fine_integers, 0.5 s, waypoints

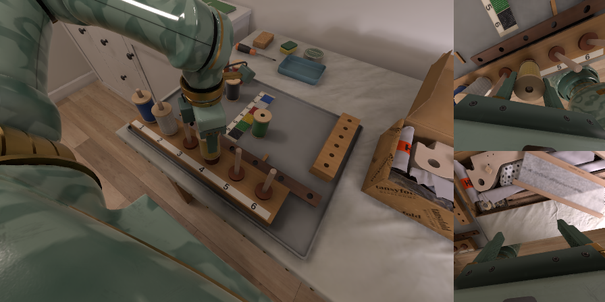R 537 -430 323, 0 0 -100, 0 -100 0, 110. L 368 220 138, -1 2 -100, -59 -81 -1, 50. Base. Head 36 57. Camera 195 42 463, 44 32 -84, 59 -80 0
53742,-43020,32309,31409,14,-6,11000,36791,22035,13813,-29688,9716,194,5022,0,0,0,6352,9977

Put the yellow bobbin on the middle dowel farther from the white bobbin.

53723,-43019,32315,31394,14,6,11000,36842,21982,10962,-29727,9592,128,6098,-4,4,-2,6350,9974
